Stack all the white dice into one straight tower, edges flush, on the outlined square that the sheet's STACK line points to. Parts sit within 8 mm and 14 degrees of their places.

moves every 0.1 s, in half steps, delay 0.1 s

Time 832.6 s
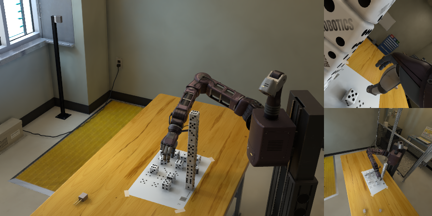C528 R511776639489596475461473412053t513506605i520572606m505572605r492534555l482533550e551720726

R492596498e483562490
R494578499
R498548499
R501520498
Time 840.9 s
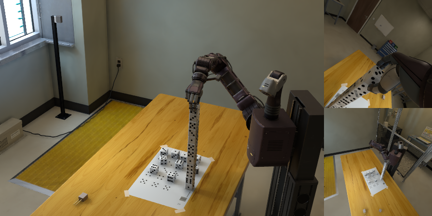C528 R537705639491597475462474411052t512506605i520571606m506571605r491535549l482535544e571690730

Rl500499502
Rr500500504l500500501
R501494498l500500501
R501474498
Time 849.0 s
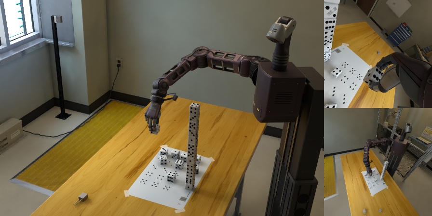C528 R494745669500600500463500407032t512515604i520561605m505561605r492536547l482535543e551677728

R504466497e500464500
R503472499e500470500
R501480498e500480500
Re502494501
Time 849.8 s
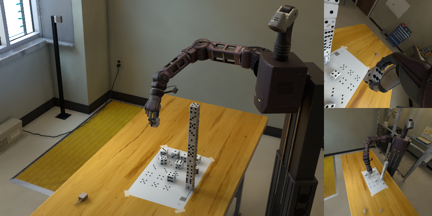C528 R494738669500600500463500407032t512515604i520561605m505561605r492536547l482535543e550671728

R515478490
R526456482
R540434474e511448513
R548420467500502500500e515436515
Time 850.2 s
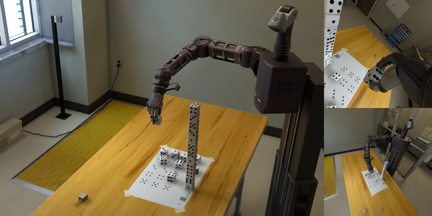C528 R499730666500600500463500407032t512515604i520561605m505561605r492536547l482535543e552664730

R549414466e517438514
R550412464498502499500e516444509
R550414464e517446507
R550414464501502498500
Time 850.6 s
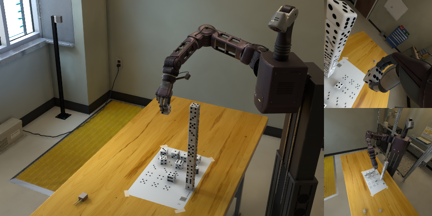C528 R509712658499600499461499408032t512515604i520561605m505561605r492536547l482535543e555651732

R552416465
R553416463
R557422459500502500500
R565432454e515446485
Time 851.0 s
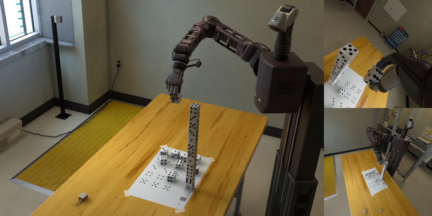C528 R520694651500600500460500408032t512515604i520561605m505561605r492536547l482535543e558640731

R573454447e510448478
R577478445500502500500t502516497i499493499m500492497e504456472
R561504456e498472476
R538520473e494488483
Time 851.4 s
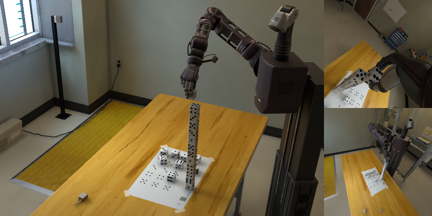C528 R535689640499600500459500409032t512515604i520561605m505561605r492536547l482535543e559631725

R519518487e495498493
Re498500499
hold
hold
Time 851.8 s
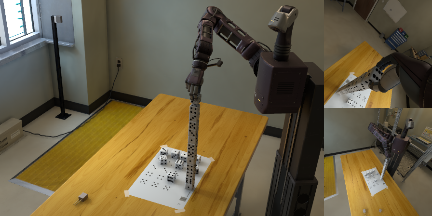C528 R537691639500600500459500409032t513515604i520561605m505560605r492536547l482535543e559630724

hold
hold
R500500496
hold
hold
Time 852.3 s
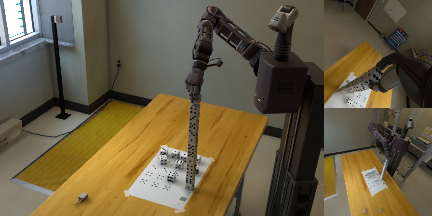C528 R537691639500600500459500409032t513515604i520561605m505560605r492536547l482535543e558630724

hold
R501508498501498498500
R500514500501496498500
R500512500
R501508498
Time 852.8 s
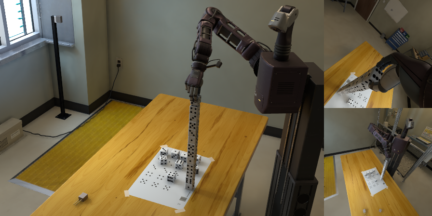C528 R537693639500600500460500408032t513515604i520561605m505560605r492536547l482535543e558632724

R502504497
hold
hold
Rt500512498i500495499m500494498
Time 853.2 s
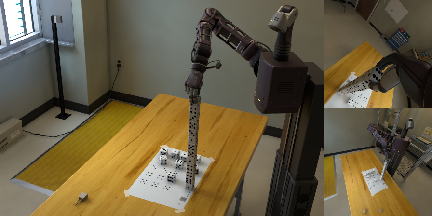C528 R537694639500600500460500408032t513515604i520561605m505560605r492536547l482535543e557632724

Rt500504500i500498500m500498500
Rt500499500i500501500m500501500
Rt500497500i500503500m500503500
Rt500495500i500505500m500505500
Rt500489500i500513500m500512500r500500501l500499503
